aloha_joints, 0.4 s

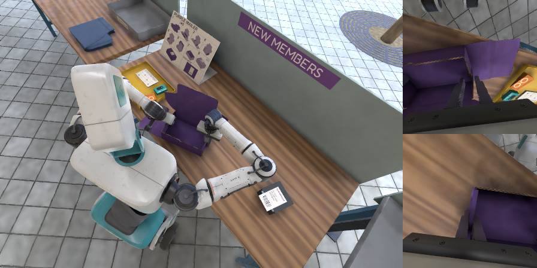R joints 96 45 -95 114 -87 88 -114, 409 -172 19, 0 0 -100, -5 100 0, 9. L joints 96 26 -87 128 -107 97 -77, 402 68 70, 43 2 -90, -5 100 0, 30. Torso joints 223. Base. Camera -86 -295 986, 48 16 -86, 47 -88 10
[1.668, 0.457, -1.523, 2.237, -1.876, 1.696, -1.344, 0.24, 1.669, 0.782, -1.652, 1.993, -1.513, 1.530, -1.987, 0.07, 0.223, 0.000, 0.000, 0.000]

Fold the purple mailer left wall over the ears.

[1.654, 0.784, -1.349, 2.277, -1.654, 1.614, -1.609, 0.00, 1.664, 0.790, -1.647, 1.990, -1.507, 1.525, -1.997, 0.00, 0.224, 0.000, 0.000, 0.000]
